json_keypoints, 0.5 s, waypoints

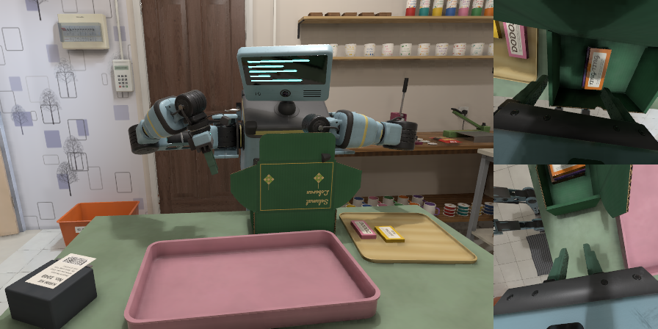R 445 -287 203, 0 28 -96, 100 0 0, 30. L 452 22 121, 0 -2 -100, -13 -99 2, 101. Base. Camera 1382 -257 472, -96 7 -27, 8 100 -1
{"right": {"points": [444.8, -321.5, 318.1, 420.1, -287.4, 203.1, 469.8, -287.3, 203.2]}, "left": {"points": [451.8, 23.8, 241.5, 443.7, -38.2, 122.4, 459.5, 82.1, 120.5]}, "base": [0.0, 0.0, 0.000]}

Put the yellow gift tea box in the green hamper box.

{"right": {"points": [445.1, -321.1, 318.3, 420.2, -287.2, 203.2, 470.0, -287.0, 203.3]}, "left": {"points": [464.3, 171.3, 235.7, 425.2, 122.9, 116.5, 502.5, 216.4, 114.9]}, "base": [0.1, 0.0, 0.000]}
